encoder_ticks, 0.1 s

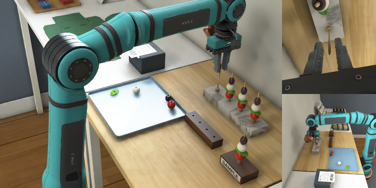R joints -7 3 90 0 88 -84, 681 74 131, 0 0 -100, -100 -1 0, 22. Camera -93 -864 834, 37 74 -57, 90 -44 0
1970,2077,3067,2047,3046,1098,22

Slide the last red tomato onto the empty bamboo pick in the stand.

1963,2077,3017,2030,3097,1046,22
